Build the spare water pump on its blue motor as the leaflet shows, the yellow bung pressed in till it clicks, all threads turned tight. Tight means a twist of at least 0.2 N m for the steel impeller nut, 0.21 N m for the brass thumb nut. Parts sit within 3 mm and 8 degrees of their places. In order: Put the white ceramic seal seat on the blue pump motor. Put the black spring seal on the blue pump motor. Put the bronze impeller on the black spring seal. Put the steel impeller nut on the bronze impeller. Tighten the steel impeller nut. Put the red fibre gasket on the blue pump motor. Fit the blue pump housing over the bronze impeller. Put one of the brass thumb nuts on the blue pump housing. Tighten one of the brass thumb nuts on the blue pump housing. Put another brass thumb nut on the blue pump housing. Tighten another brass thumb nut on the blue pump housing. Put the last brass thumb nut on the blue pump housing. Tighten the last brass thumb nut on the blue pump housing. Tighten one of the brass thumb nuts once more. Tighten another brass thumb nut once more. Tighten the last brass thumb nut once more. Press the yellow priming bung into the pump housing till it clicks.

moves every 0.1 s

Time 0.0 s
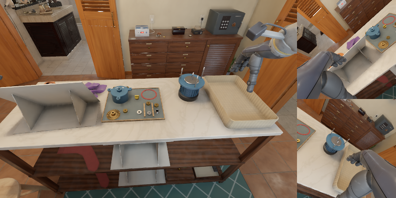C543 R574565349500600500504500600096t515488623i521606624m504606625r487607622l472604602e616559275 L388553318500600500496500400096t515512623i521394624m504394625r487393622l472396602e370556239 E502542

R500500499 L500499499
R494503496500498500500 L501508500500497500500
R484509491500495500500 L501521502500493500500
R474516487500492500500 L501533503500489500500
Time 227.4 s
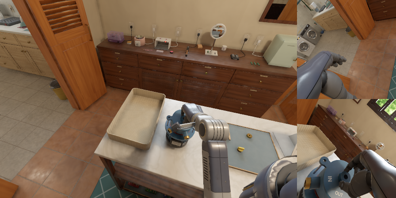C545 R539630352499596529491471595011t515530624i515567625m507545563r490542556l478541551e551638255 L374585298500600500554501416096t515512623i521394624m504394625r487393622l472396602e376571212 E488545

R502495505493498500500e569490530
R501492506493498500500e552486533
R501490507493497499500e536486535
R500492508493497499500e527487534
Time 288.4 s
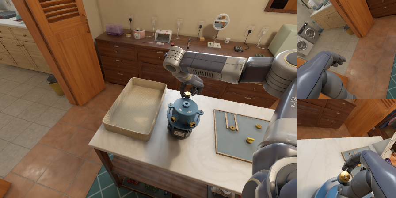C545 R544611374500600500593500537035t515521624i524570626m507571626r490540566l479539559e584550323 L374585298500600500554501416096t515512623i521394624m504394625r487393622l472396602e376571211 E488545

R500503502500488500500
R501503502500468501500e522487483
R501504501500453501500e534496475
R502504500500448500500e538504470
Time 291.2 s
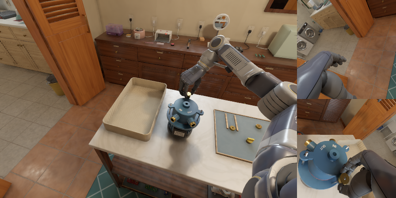C545 R544611374500600499408500462023t515523625i524559626m507561626r490540566l479539560e592570320 L374586298500600500554500416096t515512623i521394624m504394625r487393622l472396602e376571211 E488545

Rt500508499i499496499m499496499l500500499
Rt500513497i498494497m500493498r500501498l500500498
R503504505501501499500t501517496i498492497m500492498r500500497l501500497
R503504505501518499500m500492497r500500497
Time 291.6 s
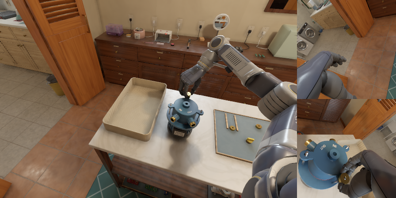C545 R544611374500600500407500462020t516525625i524559626m506560626r490540564l479539558e592570320 L374586298500600500554501416096t515512623i521394624m504394625r487393622l472396602e376571211 E488545

R503504504500539500500t500514497i498491497r500500497l501501497e538501467
R503504504500550500500i498492497r500500497
R503504504500552500500r500500497l500500498
R503504504501550500500t502514496r500500497l500500498e530487464
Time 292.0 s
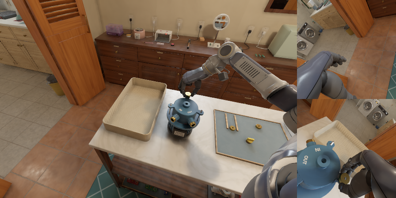C545 R544611374501600499404501527019t514525625i524558626m506561626r490540561l479540555e606572306 L374586298500600500554501416096t515512623i521394624m504394625r487393622l472396602e376571211 E488545

R503504503501547500500e524468470
R503504502500544501500r500501497l500501498e516461478
R503504502500540501500e507458487
R503504501500538500500e501461494
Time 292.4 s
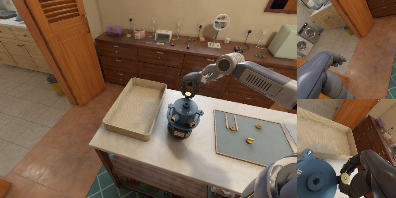C545 R544612374500600500440500580019t514525624i524558626m506560626r490541558l479540552e613561298 L374586298500600500554501416096t515512623i521394624m504394625r487393622l472396602e376572211 E488545

R503504500500539500500t503514497m499491496r500501499l500501499e497476501
R502504501500540500500
R503504501500541500500
R502504500500546500500t504513497m500490496r500501499l500501499e478478525
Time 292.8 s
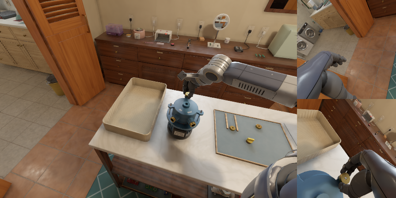C545 R544611374500600500495500600019t515526624i524559626m506561625r490541557l478541551e609554302 L374586297500600500554501416096t515512623i521394624m504394625r487393622l472396602e376571211 E488545

R501504500500550500500e469481533
R501504500500552500500e462487537
R501504500499553500500e458492537
R500504500499553500500e457497534
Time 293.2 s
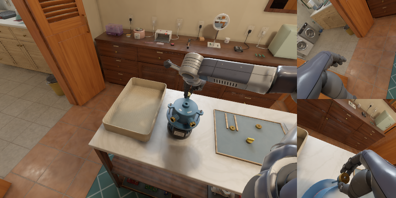C545 R544611374500600500566500575019t515526624i524559626m506561626r490542556l478542551e596551316 L373586297500600500554501416096t515512623i521394624m504394625r487393622l472396602e375571211 E488545

R499504500500549499500t502510498i499493498m499492497r500501500e457496529
R499504500500530499500t500503499i500498499m500498499e471493517
R498504500500511500500t499499500i500501500m500501500r500499500e487493506
Rt500498500i499502500m500502500r500499500
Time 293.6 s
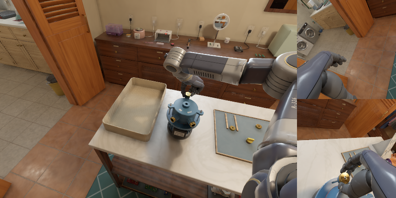C545 R545611374501600501593499537021t515525624i525560626m506562626r490543556l478542551e585551323 L374586297500600500554501416096t515512623i521394624m504394625r487393622l472396602e376571211 E488545

Rt500497500i499503500m500503500
Rt500495500i499503500m500503500
Rt500495500i500510499m500507499r500500503l500498504
Rt499495500i499510498r500499503l500499503
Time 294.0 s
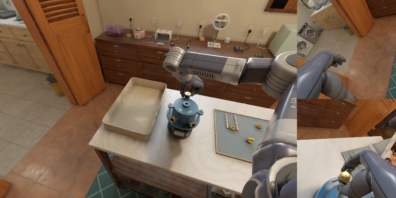C545 R544612374500600500593500537030t516522624i524566626m506567626r490542557l478541551e585551323 L373585297500600500554501416096t515512623i521394624m504394625r487393622l472396602e376571211 E488545

Ri500505499m500503499r500499507l501498505
Rt498496500i500499500l501499502
Rt497496501m500499501l500500502
Rr499500502l500500502
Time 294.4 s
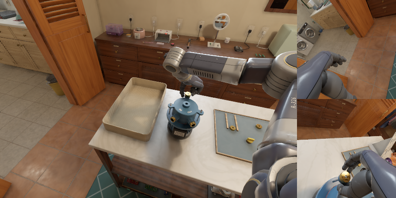C545 R544612374500600501593500537034t517521624i524570625m506570625r490541564l478540556e585551323 L373585297500600500554501416096t515512623i521394624m504394625r487393622l472396602e375571211 E488545

Rr499500502
Rt496496500r500500502l500500502
Rl500500502
hold
Rt496496500
Rl501499501
Rt495496500
Rt495494500i500502500m500502499
Rt495493500
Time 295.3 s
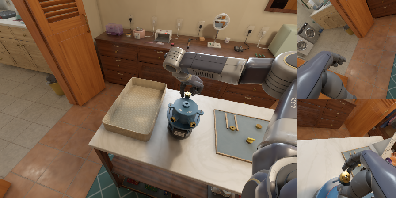C545 R544612374500600501593500537036t516521624i524571625m506571625r490541566l479539560e585551323 L373585297500600500554500416096t515512623i521394624m504394625r487393622l472396602e376571211 E488545

R501501501m500502500
R500496501t495492500
R500489501e495483499
R500480501t499500500e495476497
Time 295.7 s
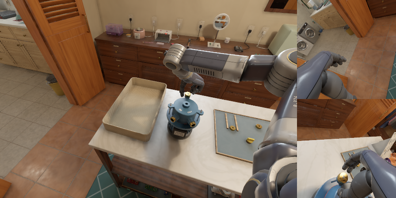C545 R544608374500600500593500537044t511513624i524572625m506572625r490541566l479539560e585549323 L373585297500600500554501416096t515512623i521394624m504394625r487393622l472396602e376571211 E488545

R501475502t503507500
R501478503t503508500e497488498
R501484503499500500500e498496500
R502492503t501502500e497497501
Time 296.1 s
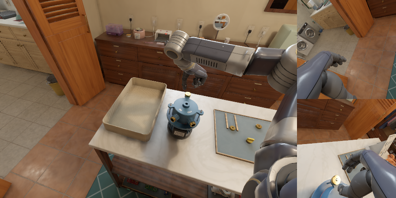C545 R544598374500600500593500537036t514521624i524572625m506572625r490541566l479539560e585545322 L374585298500600500554501416096t515512623i521394624m504394625r487393622l472396602e376572211 E488545

hold
R500502502
hold
hold
hold
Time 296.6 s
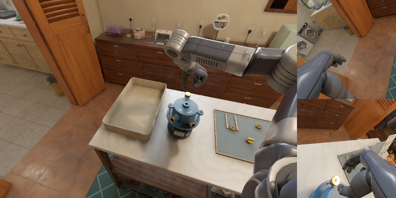C545 R544598374500600500593500537036t515521624i524572625m506572625r490541566l479539560e585546322 L374586297500600500554501416096t515512623i521394624m504394625r487393622l472396602e376572211 E488545

R510506503500491500500t500498500i500502500m500502500
R521511504500480500500e527506484
R530515505500472501500e539511474
R535517505500467501500
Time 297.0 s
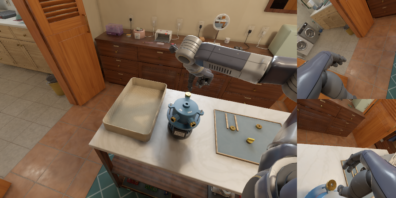C545 R552602375500600500580500560040t515519624i524574625m506574626r490541566l479539560e596550315 L374586297500600500554500416096t515512623i521394624m504394625r487393622l472396602e376571211 E488545

R537517505500465501500
R535518505500465501500e538507454
R533517506500467500500e531508456
R530516505500470500500e525509459
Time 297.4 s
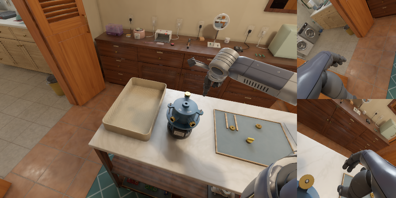C545 R567608376500600499539500592040t515519624i524574625m506574626r490541566l479539560e612556297 L373585298500600500554501416096t515512623i521394624m504394625r487393622l472396602e375571211 E488545

R524512505501476501500e517508468
R518509504501483501500e510503478
R510506504500491500500
hold
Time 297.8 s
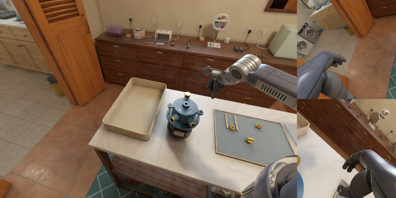C545 R574612377500600500513500599040t515519624i524574625m506574626r490541566l479539560e617561289 L373585298500600500554501416096t515512623i521394624m504394625r487393622l472396602e375572211 E488545

hold
hold
hold
hold
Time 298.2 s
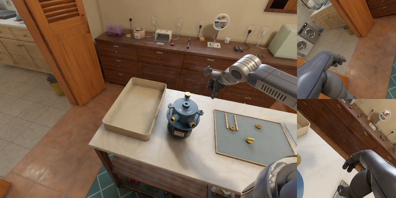C545 R574612377500600500513500599040t515519624i524574625m506574626r490541566l479539560e617561289 L373586298500600500554501416096t515512623i521394624m504394625r487393622l472396602e375572211 E488545

R502501502
R502501502
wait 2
B500500499
B500500490
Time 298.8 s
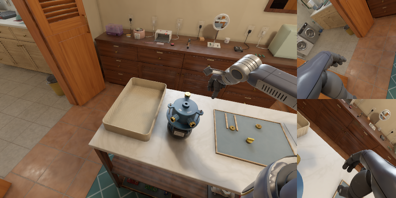C545 R575612377500600500513500599040t515519624i524574625m506574626r490541566l479539560e617561288 L373586298500600500554501416096t515512623i521394624m504394625r487393622l472396602e375572211 E488545

B501500473
R502502502 B501500456
B501500445
B502500441
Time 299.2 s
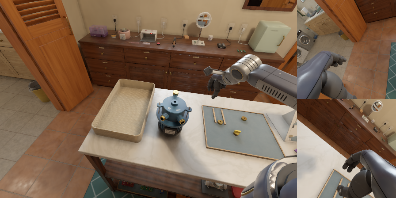C545 R575612377500600500513500599040t515519624i524574625m506574626r490541566l479539560e617561288 L373586298500600500554501416096t515512623i521394624m504394625r487393622l472396602e376572211 E488545

B502499445
B501499455
B500500471
hold
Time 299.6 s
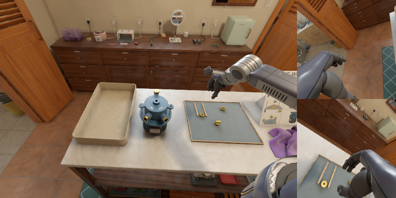C545 R574612376500600500513500599040t515519624i524574625m506574626r490541566l479539560e616561287 L373585297499600500554500416096t515512623i521394624m504394625r487393622l472396602e375572210 E488545

hold
hold
hold
hold
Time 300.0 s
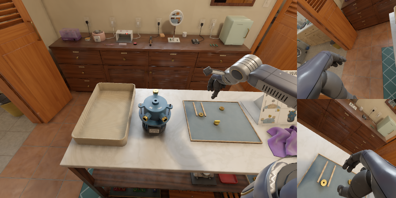C545 R574612376500600500513500599040t515519624i524574625m506574626r490541566l479539560e617560287 L373586297500600500554500416096t515512623i521394624m504394625r487393622l472396602e375572210 E488545

hold
hold
hold
hold
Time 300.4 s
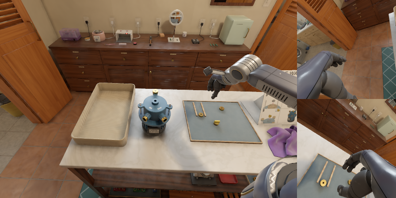C545 R574612376500600500513500599040t515519624i524574625m506574626r490541566l479539560e616560287 L373586297500600500554500416096t515512623i521394624m504394625r487393622l472396602e375572209 E488545

R501515501
R501531501
R501545502e500517499
R502553503e499519500
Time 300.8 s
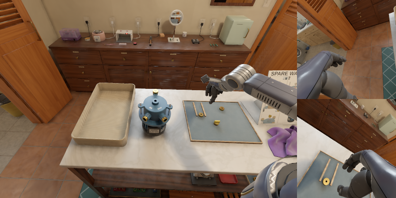C545 R574623376500600500513500599040t515519624i524574625m506574626r490541566l479539560e617566287 L373585297500600500554501416096t515512623i521394624m504394625r487393622l472396602e375572209 E488545

R502552502e499521498
R501546501e499519497
R500536501
R501525502
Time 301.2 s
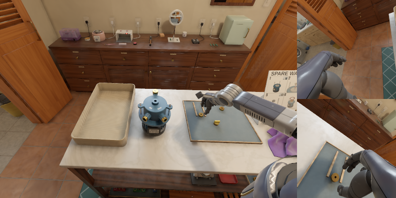C545 R574643376500600500513500599040t515519624i524574625m506574626r490541566l479539560e615577288 L373586297500600500554500416096t515512623i521394624m504394625r487393622l472396602e375572209 E488545

R501514502
hold
hold
hold
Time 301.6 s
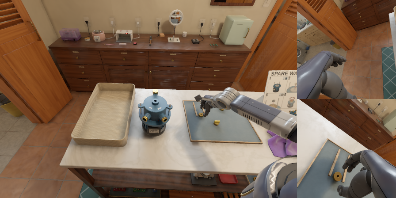C545 R574646376500600500513500599040t515519624i524574625m506574626r490541566l479539560e615579288 L373586297500600500554500416096t515512623i521394624m504394625r487393622l472396602e375572209 E488545

R501513506
R500523510
R500525509
R501521506
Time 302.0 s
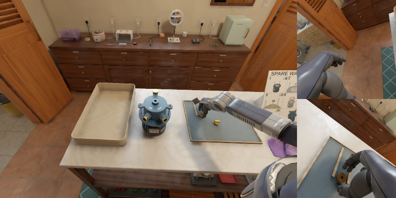C545 R574654378500600500513500599040t515519624i524574625m506574626r490541566l479539560e613583290 L373586297500600500554500416096t515512623i521394624m504394625r487393622l472396602e375572209 E488545

R501516503500499500500
R501511502e502497498
R501507501e502496498
hold
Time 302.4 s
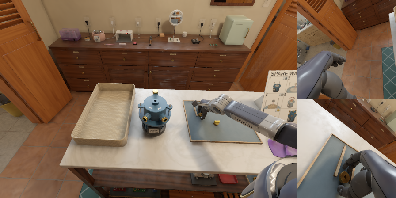C545 R574657379500600500512500599040t514519624i524574625m506574625r490541566l479539560e612585291 L373586297500600500554501416096t515512623i521394624m504394625r487393622l472396602e375572209 E488545

hold
R501503502t501504500i500496500m500496500
Rt501505500m500495500
Ri500496500m500495500
Rt500504500i500496500m500495500
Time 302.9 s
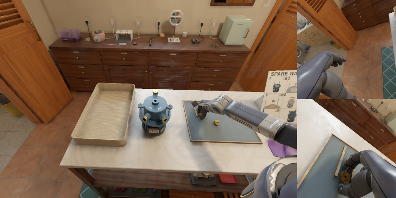C545 R574657379500600500512500599032t515523624i524570625m506570625r490541566l479539560e612585291 L373586297500600500554500416096t515512623i521394624m504394625r487393622l472396602e375572209 E488545

Rt500504500i500496500m500495500
Rt500504500i500496500m500495500
Rt500505500i500496500m500495500
Rt500505500i500496500m500495500
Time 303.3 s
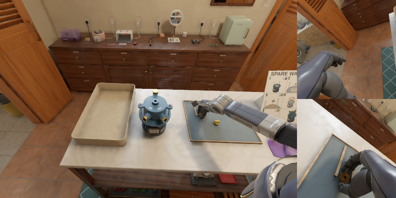C545 R574657379500600500513500599024t515525625i524565625m506564626r490541566l479539560e612585291 L373586297500600500554500416096t515512623i521394624m504394625r487393622l472396602e375572209 E488545

Rt500503500i500495500m500499500
Ri500499500m500499499
Rt500507498i499499499m500497498l500500499
Rt501511497i499497499m500494498r500500497l500500498
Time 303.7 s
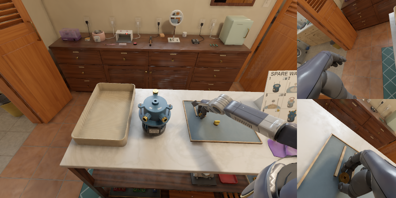C545 R574657379500600500513500599022t515526625i524563625m506563625r490541566l479539560e612585291 L373586297500600500554500416096t515512623i521394624m504394625r487393622l472396602e375572209 E488545

Rt501514496i499495498m500494498l501500497
R501499502t501513497r500500497
R501493502i499494498m499494498r500500497l501501497
R501485502
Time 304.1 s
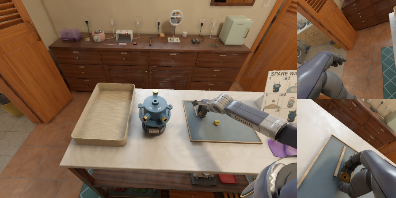C545 R574655379500600500513500599020t515528624i524563625m506563625r490541562l479539556e612584290 L373586297500600500554500416096t515512623i521394624m504394625r487393622l472396602e375572209 E488545

R501479502r500500497l500500498
R501478502r500500497l500500498
R501481502e506482497
R501490502r500501497l500501498
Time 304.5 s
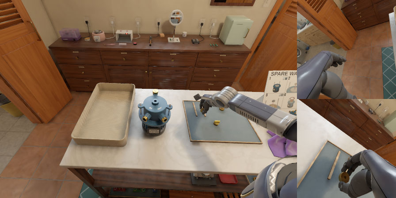C545 R574646379500600500513500599020t515528624i524563625m506562625r491540559l479540553e614579290 L373586296500600500554500416096t515512623i521394624m504394625r487393622l472396602e375572209 E488545

hold
hold
Rt500512497r499501499l500501499
R499501501500498500500
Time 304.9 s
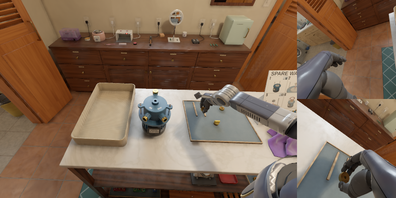C545 R574644379500600500512500599020t515528624i524563625m506562625r490542557l479541552e614578290 L373586297500600500554500416096t515512623i521394624m504394625r487393622l472396602e375572209 E488545

R493495499500489500500
R486487496499479500500
R479481493499470500500
R475478491500464501500
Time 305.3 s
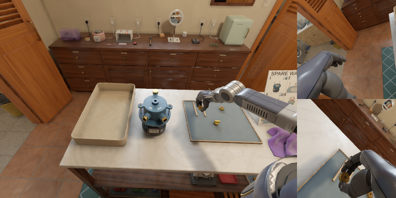C545 R566637376501600500477500597020t515528624i524563625m506562625r490542556l478541551e615573289 L373586297500600500554500416096t515512623i521394624m504394625r487393622l472396602e375572209 E488545

R473476491500462501500
R473476492500461501500
R473476492499461501500e498498505
R473476491499461501500e495498511
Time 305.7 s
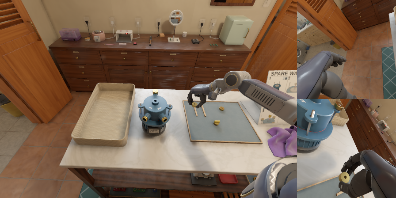C545 R554626371500600500427500568020t515528624i524563625m506562625r490542556l478541551e615573290 L373586297500600500554500416096t515512623i521394624m504394625r487393622l472396602e375572209 E488545

R473476491499461500500e492495517
R473476491500461500500e488494523
R473476491500461501500e486490525
R474476491499461501500e481487530
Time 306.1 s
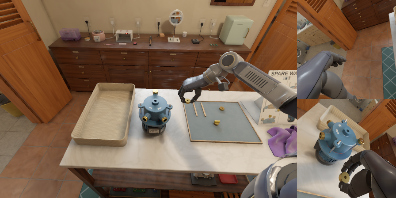C545 R541614366500600501401499516020t515528624i524563625m506562625r490542556l478541551e609571300 L373585297500600500554500416096t515512623i521394624m504394625r487393622l472396602e375572209 E488545

R474475492499461500500e476485533
R473476492499461500500e473483532
R471476491500462500500e469480533
R471476490500462500500e465481531
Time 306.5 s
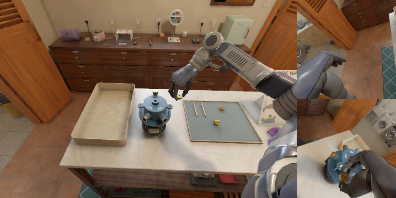C545 R529603361499600500409500458020t515528624i524563625m506562625r490542556l478541551e597566314 L373585296500600500554500416096t515512623i521394624m504394625r487393622l472396602e375572209 E488545

R475482491499462500500e462484529
R480491494499465500500e464488523
R486504497500477500500e476493514
R492512499500489500500
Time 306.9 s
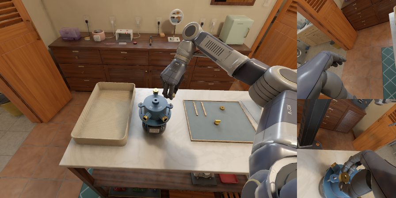C545 R521599358500600500435500424020t515528624i524563625m506562625r490542556l478541551e583562324 L373585296500600500554500416096t515512623i521394624m504394625r487393622l472396602e375571209 E488545

R498510501
hold
hold
hold
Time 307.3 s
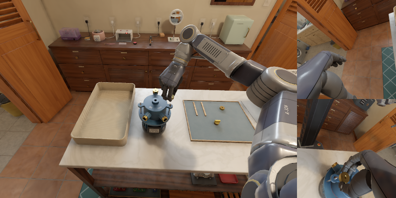C545 R520601357499600500437499423020t515528624i524563625m506562625r490542556l478541551e582563324 L373584296500600500554501416096t515512623i521394624m504394625r487393622l472396602e375571209 E488545

hold
L501501502
hold
hold
R500501503
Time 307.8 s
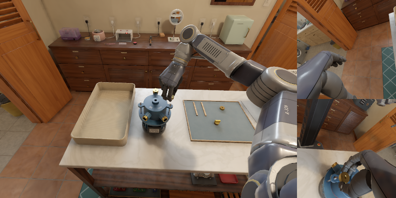C545 R520601357499600500436499423020t515528624i524563625m506562625r490542556l478541551e582563324 L373584296500600500554500416096t515512623i521394624m504394625r487393622l472396602e375571209 E488545

hold
hold
R501502502
R502505500
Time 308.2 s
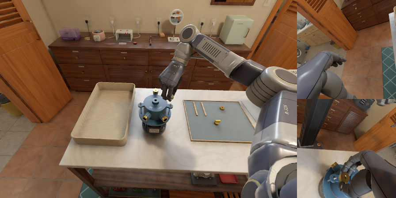C545 R520601357500600500436499423020t515528624i524563625m506562625r490542556l478541551e582563325 L373584296500600500554500416096t515512623i521394624m504394625r487393622l472396602e375571209 E488545

R503511497500500499500
R503514496
R502513498
R502510501
